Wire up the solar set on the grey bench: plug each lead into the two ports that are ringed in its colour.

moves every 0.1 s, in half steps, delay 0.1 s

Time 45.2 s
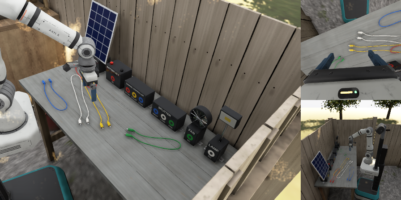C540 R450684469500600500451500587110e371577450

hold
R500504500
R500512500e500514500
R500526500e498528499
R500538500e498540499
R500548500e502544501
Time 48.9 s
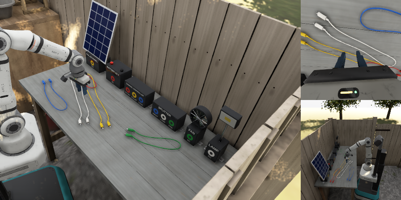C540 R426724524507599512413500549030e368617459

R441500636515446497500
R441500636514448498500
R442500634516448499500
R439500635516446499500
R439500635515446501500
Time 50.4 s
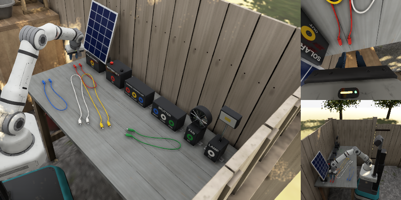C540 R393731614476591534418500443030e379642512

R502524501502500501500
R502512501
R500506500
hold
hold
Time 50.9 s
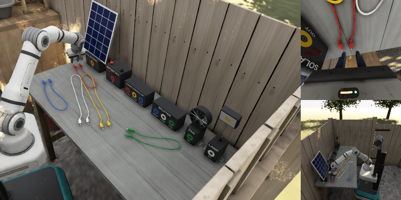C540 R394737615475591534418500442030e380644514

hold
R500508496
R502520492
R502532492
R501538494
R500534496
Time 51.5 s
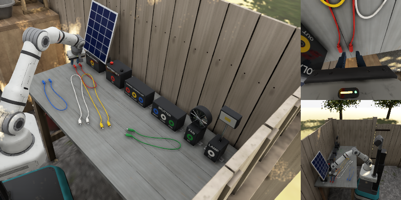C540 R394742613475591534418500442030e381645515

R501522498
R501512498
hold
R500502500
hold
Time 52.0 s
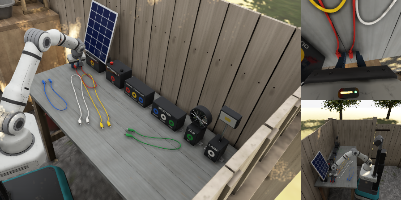C540 R394746613475591534418500442030e382646516

hold
hold
R500500500500500500470
hold
hold
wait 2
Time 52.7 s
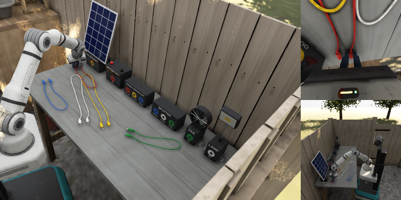C540 R394746613475591534418500442013e382646516

hold
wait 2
R498484499
R494468495
R481444479500502500500
R469430459500506500500
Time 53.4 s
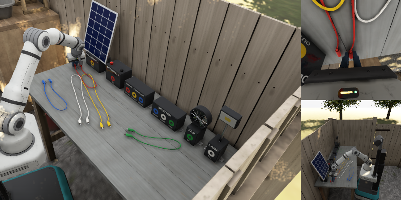C540 R393740611476591535418500443013e380643513

R478432430501516498500
R499448405501526498500
R542468396501538498500
R578482396498546499500
R600492403498552499500
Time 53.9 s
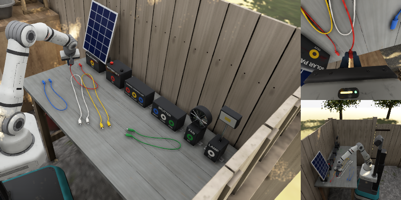C540 R397728588487590541406501466013e375627490

R607496406499554497500
R610498408500554496500
R614498410500554496500
R616500411497554496500
R617502412497554496500
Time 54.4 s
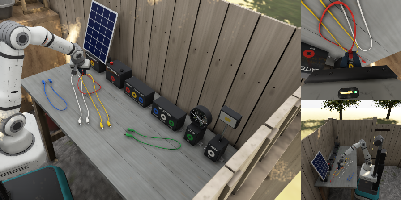C540 R425727564509590542401503514013e377621475

R617502412497554496500
R619502413497554496500
R619504413497554496500
R620508416497552496500
R622510421497544496500
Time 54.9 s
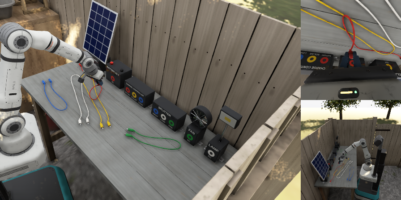C540 R455728541528590532418506557013e382621470

R620516433499534497500
R607528467498522499500
R586538504498512499500
R562536528
R544524532
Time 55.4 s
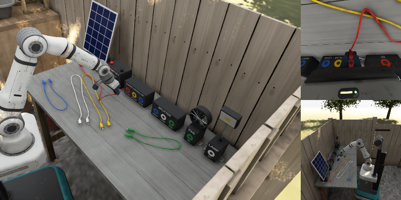C540 R479735535534591525430507571013e397628475

R527510525
R518504518
R510500512
hold
hold
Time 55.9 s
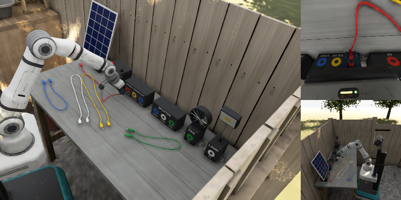C540 R484737539534590525430507571013e401630479

hold
R511498510
R520496517500502500500
R521498520
R517498515
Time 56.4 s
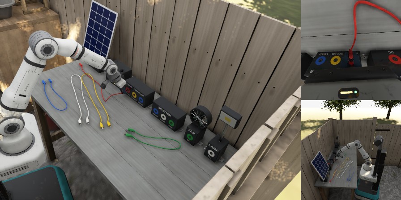C540 R487736542534591525430507571013e403632481

R511500513
R513500514501500498500
R516500517
R519500521504500497500
R518500518
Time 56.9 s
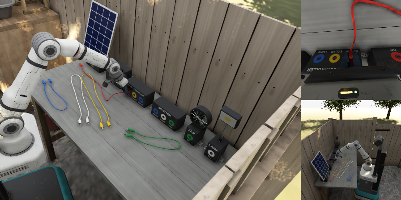C540 R489737544534591524431507572013e405634482

R513500514505498496500
hold
hold
R505500507504500497500
R500498500
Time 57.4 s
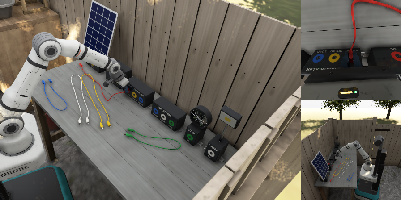C540 R489737544534591524430507571013e405634482

R498498499
R498498499501500498500
hold
hold
R498498499500500500517
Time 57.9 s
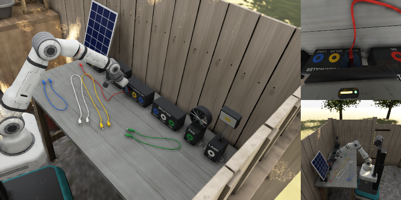C540 R489737544535590525430507571013e404634482

hold
hold
hold
hold
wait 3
R493488496
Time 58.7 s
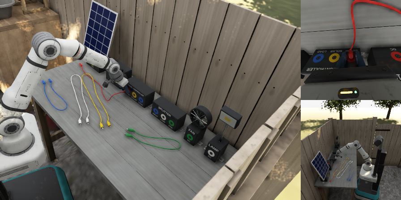C540 R488736544535590525430507571030e404633482

R481474493
R454458499
R427450512500498500500
R402452537500490500500
R388462559501482503500
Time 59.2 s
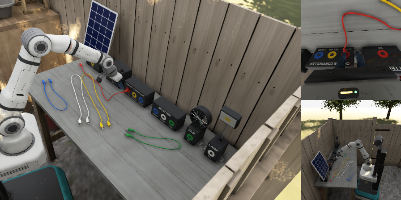C540 R477727545535590526430507571030e396628478

R384476577501476503500
R384486584501470503500
R386492590501466503500
R389496593503464504500
R390500596503466504500
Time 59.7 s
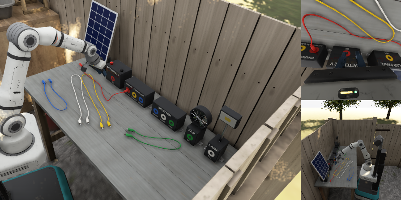C540 R445722569525590535413505548030e382625481

R391502597503466504500
R393504598502466505500
R393502598502466505500
R394504601501464503500
R396502602501464503500
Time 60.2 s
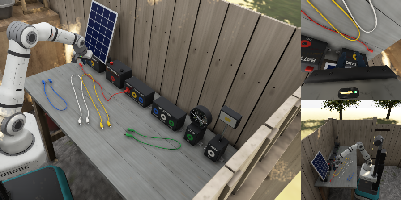C540 R420723591512591540403502523030e378627490

R401502604501468503500
R416506603503470504500
R458522586501478503500
R499540563501486503500
R516548535501492503500
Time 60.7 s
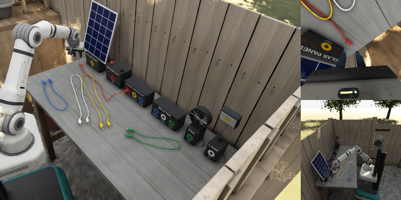C540 R402727617500591542400501498030e377639509

R511546514
R504534505
R502524501
R502514501
hold
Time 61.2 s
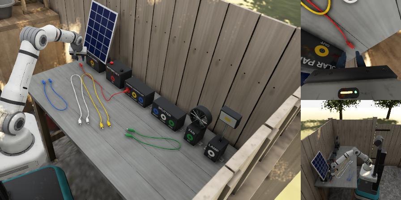C540 R403736619498591542400500496030e378643513

hold
hold
R498510499500500500512
R498522499
R498536499
R501542498
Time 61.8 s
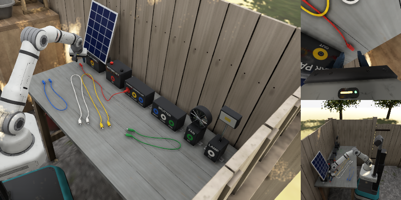C540 R403739619498591542400500496042e379644514

R500538500
R500524500
R498512499
hold
R500502500
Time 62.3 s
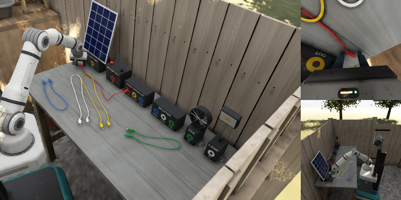C540 R403746619498591542400500496042e379646517

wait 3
R500500500500500500460
R500500500500500500460
R500500500500500500460
R500500500500500500464
hold
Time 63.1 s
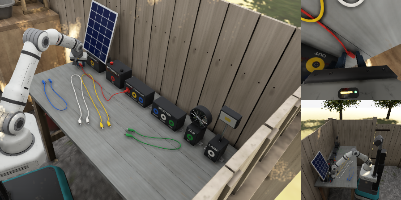C540 R403746619498591542400500496027e380647517

hold
hold
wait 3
R499486497
R494470495
R481448481
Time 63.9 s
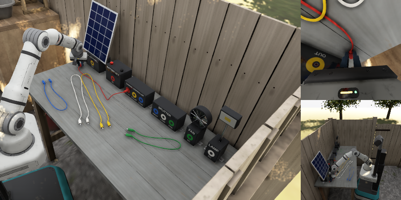C540 R403746619498591542400500496013e379646516

R466436462500504500500
R457434431500514500500
R463444407499526502500
R503462394499534502500
R550476391499538502500
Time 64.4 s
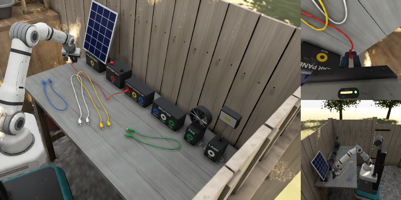C540 R395730603503590543400499509013e372630497

R582488394499540502500
R594494400499542502500
R602500406499542502500
R608502412501542503500
R612502414501542503500
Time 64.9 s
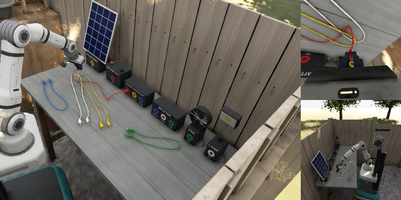C540 R414727579515591540409497540013e374624483

R613506416500542500500
R615512424500538500500
R613520439500530500500
R597530478500518500500
R575538516498508499500
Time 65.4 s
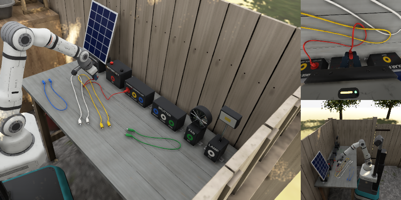C540 R442730559526591534427495568013e381623477

R554534535498504499500
R539522534
R524508524
R514502516
R507500508
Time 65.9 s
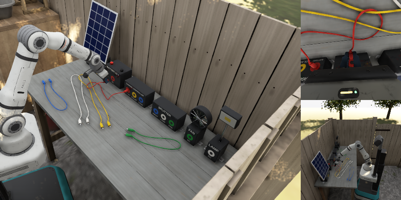C540 R456737564527591532430496571013e391630487

R504498505
hold
hold
hold
R511500510
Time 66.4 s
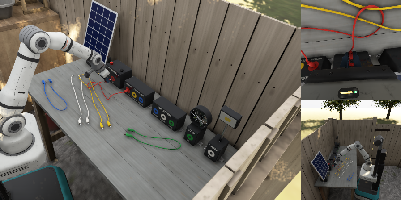C540 R457737565527591532430496571013e391630487

R521500520
R523502521
R517500515
R511498513
R515500514503500499500
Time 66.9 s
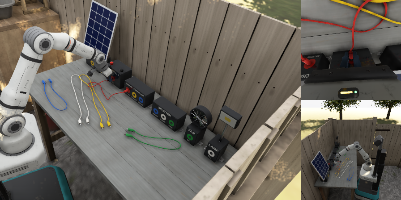C540 R461737569527591532430496571013e394633490

R517500515504500497500
R519500519
hold
hold
R508500506
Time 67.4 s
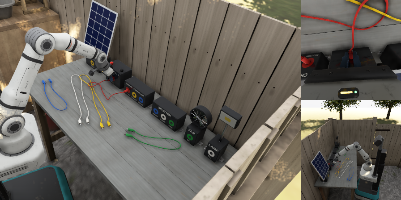C540 R462737570526591532430495571013e395634491

R500500500504500497500
R499500497
R499500497501500498500
hold
hold
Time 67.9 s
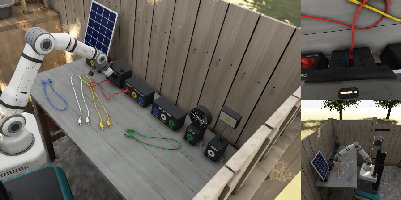C540 R462737570527590533430495571013e395633491

R499500497500500500517
hold
hold
hold
hold
hold
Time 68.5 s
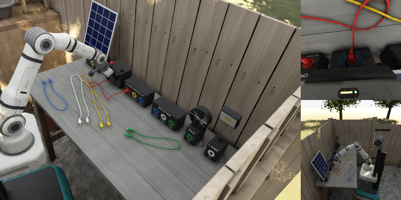C540 R462737570527590533430495571030e394633490

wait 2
R495488493
R489476483
R484458458500504500500
R483450433498510499500
R491452408498532499500
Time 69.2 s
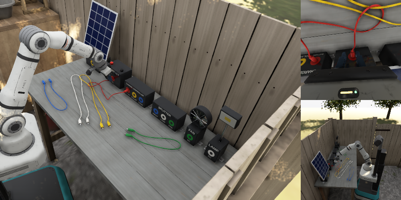C540 R459729562528590532432496573030e389627483

R501462393498554499500
R511474387498572499500
R517484388498580499500
R521492389498584499500
R524496388497586501500
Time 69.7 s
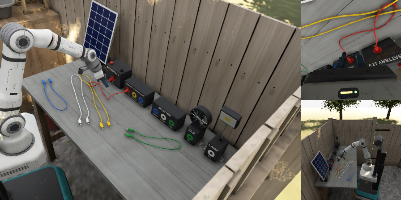C540 R461723536541590512479496598030e381621472

R526498385497586501500
R525502387497586501500
R522506388496586500500
R521510389496586500500
R520516391497584501500
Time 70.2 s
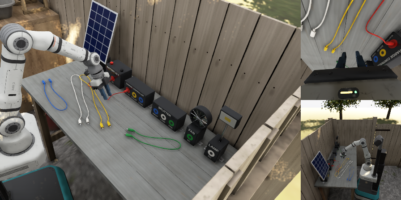C540 R466724504535591477558498581030e384621468

R518522395499580502500
R515528406497566501500
R513534423497546501500
R510538446497526501500
R508536468500512500500
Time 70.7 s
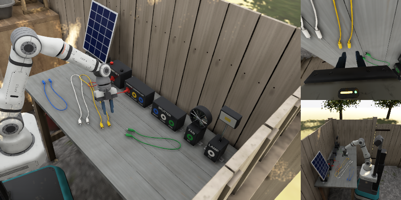C540 R470731482518591462591500542030e393624467

R504528484500504500500
R501518494
R501510498
R500504500
hold
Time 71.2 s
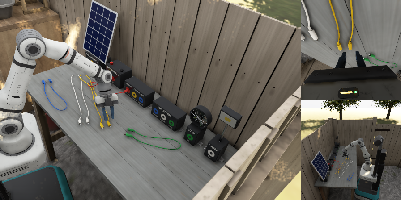C540 R471736480517591461591500540030e395625468

R500500500
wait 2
R499510502
R499522502
R500534500
R498540499
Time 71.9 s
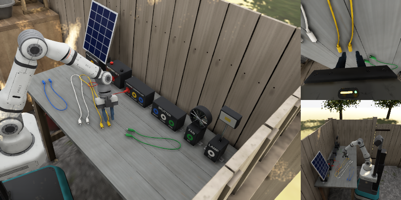C540 R470740480517591461591500540030e397626469

R498534499
R500522500
R500512500
hold
hold
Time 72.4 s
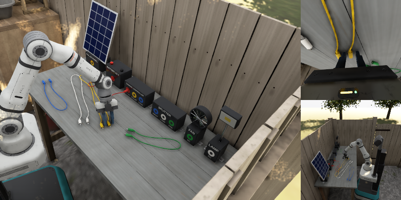C540 R470746480517591461591500541030e400628470

hold
R500500500
R500500500500500500470
hold
hold
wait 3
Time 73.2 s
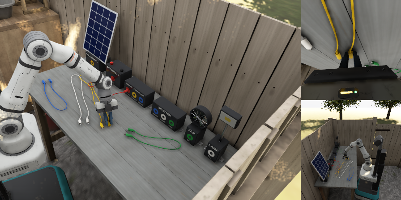C540 R470746480517591462591500541013e400628470

hold
hold
R500486500
R501470503500498500500
R503444513500486500500
R507428522499472502500
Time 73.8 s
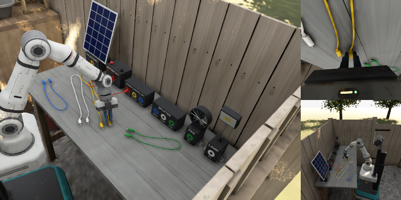C540 R471740481518591462590500544013e397626469

R512432533496448503500
R518450543496428503500
R521468551496418503500
R519480555496416503500
R519490559496416503500
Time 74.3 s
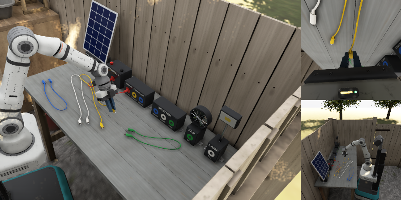C540 R475728491534590474554503584013e389622466

R520496562496416503500
R520500562495416502500
R518504561496416500500
R517506558496418500500
R518506557496422498500
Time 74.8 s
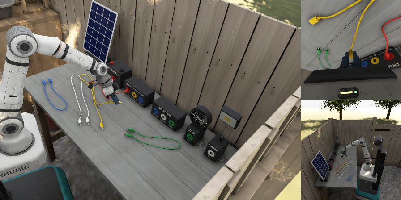C540 R480728508543590503475508596013e389622466

R520510553496428498500
R522516549496434498500
R531526550498450499500
R537534551498468499500
R538530544498484499500
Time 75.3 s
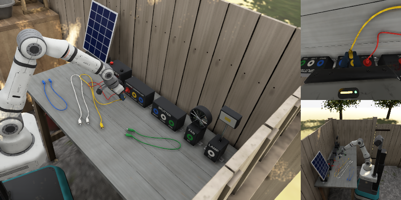C540 R488734521537590521432511573013e399627471

R534520535
R524508524
R514504516
R507500508
R503500504
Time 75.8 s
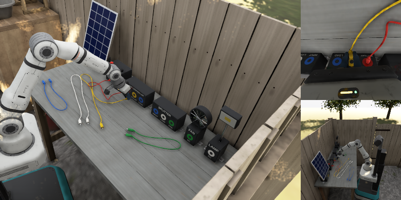C540 R493737527537590522430512571013e404631475

R502498501
hold
hold
hold
R511498510501498498500
R521498520
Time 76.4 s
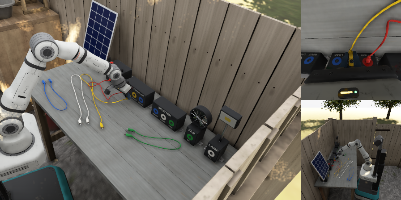C540 R494736528537590522430512571013e404631475

R522498523
R516500517
R511498513
R513498514
R515500514503498499500
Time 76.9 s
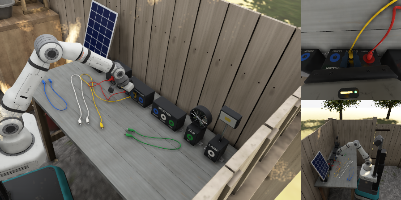C540 R498736532537590522430512570013e408634478

R518500518504498497500
R515500514
hold
hold
R504498505
R500498500501500498500
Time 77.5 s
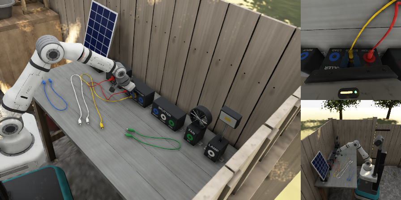C540 R499736533536590522430511570013e409635479

R498498499
hold
hold
R498498499500500500517
hold
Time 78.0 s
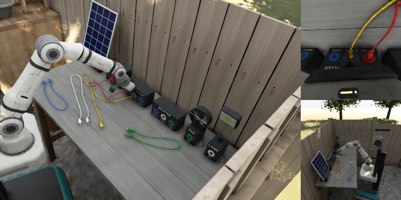C540 R499736533537590522430512570013e408635478

hold
hold
hold
hold
R495490493
R486478484
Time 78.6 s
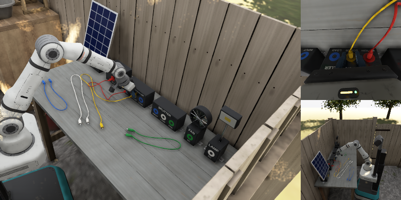C540 R499736533537590522430512570030e408635478

R472460467502506501500
R460450450502514501500
R456452437502534501500
R454464431502556501500
R458476433503570504500
